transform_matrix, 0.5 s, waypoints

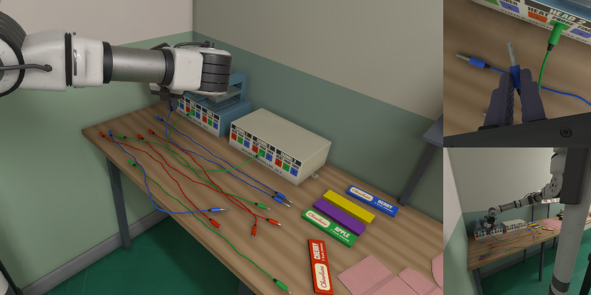R 768 257 86, 30 20 -93, 54 -84 0, 10. Base. Camera 152 -550 631, 61 55 -58, 70 -71 6
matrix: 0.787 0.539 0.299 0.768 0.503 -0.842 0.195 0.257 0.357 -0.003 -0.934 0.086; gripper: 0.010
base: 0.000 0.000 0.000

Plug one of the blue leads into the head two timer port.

matrix: 0.917 0.189 0.351 0.779 0.175 -0.982 0.071 0.225 0.358 -0.004 -0.934 0.081; gripper: 0.000
